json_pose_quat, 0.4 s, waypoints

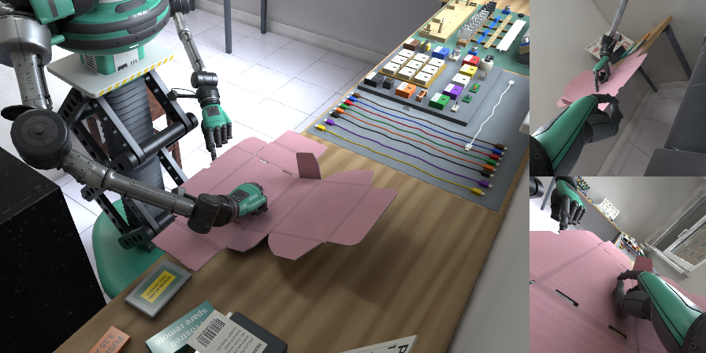R 484 -58 746, 3 36 -93, -3 93 36, 0, tips 33 78 95, 28 111 121, 5 41 64, -10 37 59, -22 38 54. L 248 79 730, 31 -21 -93, -75 55 -38, 0, tips 32 -78 95, 29 -110 121, 5 -40 64, -10 -37 58, -22 -37 55. Base. Camera 942 -649 1535, -43 61 -67, 81 59 2
{"right": {"position": [0.484, -0.058, 0.746], "rotation": [0.018, -0.012, 0.983, 0.183], "gripper": 0.000, "thumb": [0.033, 0.078, 0.095], "index": [0.028, 0.111, 0.121], "middle": [0.005, 0.041, 0.064], "ring": [-0.010, 0.037, 0.059], "little": [-0.022, 0.038, 0.054]}, "left": {"position": [0.248, 0.079, 0.730], "rotation": [0.092, -0.444, 0.875, -0.168], "gripper": 0.000, "thumb": [0.032, -0.078, 0.095], "index": [0.029, -0.110, 0.121], "middle": [0.005, -0.040, 0.064], "ring": [-0.010, -0.037, 0.058], "little": [-0.022, -0.037, 0.055]}, "base": [0.000, 0.000, 0.000]}

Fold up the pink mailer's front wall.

{"right": {"position": [0.482, -0.059, 0.728], "rotation": [0.018, -0.010, 0.988, 0.153], "thumb": [0.034, 0.075, 0.098], "index": [0.025, 0.090, 0.126]}, "left": {"position": [0.271, 0.077, 0.772], "rotation": [0.076, -0.477, 0.866, -0.130], "index": [0.028, -0.108, 0.122], "little": [-0.022, -0.037, 0.054]}}
